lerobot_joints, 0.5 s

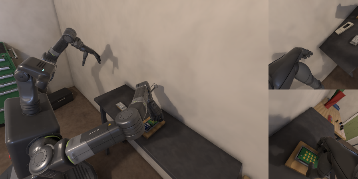R joints 125 22 -116 70 84 -103 126, 631 -250 911, 4 -1 -100, 8 -100 1, 28, tips 16 17 106, 16 76 108, 6 43 74, -10 40 66, -21 39 59. L joints 130 59 -68 101 93 -101 34, 472 285 1122, 0 0 -100, -99 17 0, 96, tips 15 12 123, 21 -106 124, 4 -106 125, -13 -107 122, -28 -104 102. Torso joints 155. Base. Camera 142 -584 1540, 54 61 -58, 78 -63 6
{"right_j1.pos": 125.2, "right_j2.pos": 22.4, "right_j3.pos": -116.1, "right_j4.pos": 70.1, "right_j5.pos": 84.4, "right_j6.pos": -103.1, "right_j7.pos": 125.7, "right_grip.pos": 29, "right_thumb_x.pos": 16.2, "right_thumb_y.pos": 17.1, "right_thumb_z.pos": 106.5, "right_index_x.pos": 16.3, "right_index_y.pos": 76.5, "right_index_z.pos": 107.5, "right_middle_x.pos": 6.1, "right_middle_y.pos": 43.4, "right_middle_z.pos": 73.8, "right_ring_x.pos": -9.6, "right_ring_y.pos": 40.1, "right_ring_z.pos": 66.3, "right_little_x.pos": -21.2, "right_little_y.pos": 39.5, "right_little_z.pos": 59.3, "left_j1.pos": 130.4, "left_j2.pos": 59.0, "left_j3.pos": -68.4, "left_j4.pos": 101.2, "left_j5.pos": 93.1, "left_j6.pos": -101.0, "left_j7.pos": 34.3, "left_grip.pos": 100, "left_thumb_x.pos": 15.0, "left_thumb_y.pos": 12.0, "left_thumb_z.pos": 123.1, "left_index_x.pos": 21.1, "left_index_y.pos": -105.7, "left_index_z.pos": 124.2, "left_middle_x.pos": 4.0, "left_middle_y.pos": -106.2, "left_middle_z.pos": 125.3, "left_ring_x.pos": -12.5, "left_ring_y.pos": -106.9, "left_ring_z.pos": 121.5, "left_little_x.pos": -28.1, "left_little_y.pos": -104.4, "left_little_z.pos": 102.2, "t1.pos": 154.8, "forward.pos": 0.0, "left.pos": 0.0, "turn_left.pos": 0.0}

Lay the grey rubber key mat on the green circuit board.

{"right_j1.pos": 127.5, "right_j2.pos": 21.7, "right_j3.pos": -116.7, "right_j4.pos": 68.8, "right_j5.pos": 85.9, "right_j6.pos": -104.0, "right_j7.pos": 123.7, "right_grip.pos": 29, "right_thumb_x.pos": 15.5, "right_thumb_y.pos": 17.3, "right_thumb_z.pos": 106.5, "right_index_x.pos": 16.0, "right_index_y.pos": 76.2, "right_index_z.pos": 107.5, "right_middle_x.pos": 6.1, "right_middle_y.pos": 43.4, "right_middle_z.pos": 74.0, "right_ring_x.pos": -9.7, "right_ring_y.pos": 40.2, "right_ring_z.pos": 66.4, "right_little_x.pos": -21.1, "right_little_y.pos": 39.5, "right_little_z.pos": 59.5, "left_j1.pos": 130.4, "left_j2.pos": 59.0, "left_j3.pos": -68.4, "left_j4.pos": 101.1, "left_j5.pos": 93.1, "left_j6.pos": -101.0, "left_j7.pos": 34.3, "left_grip.pos": 100, "left_thumb_x.pos": 15.0, "left_thumb_y.pos": 12.0, "left_thumb_z.pos": 123.1, "left_index_x.pos": 21.1, "left_index_y.pos": -105.6, "left_index_z.pos": 124.2, "left_middle_x.pos": 4.0, "left_middle_y.pos": -106.2, "left_middle_z.pos": 125.3, "left_ring_x.pos": -12.6, "left_ring_y.pos": -106.9, "left_ring_z.pos": 121.5, "left_little_x.pos": -28.2, "left_little_y.pos": -104.3, "left_little_z.pos": 102.2, "t1.pos": 154.4, "forward.pos": -0.2, "left.pos": 0.0, "turn_left.pos": 0.0}
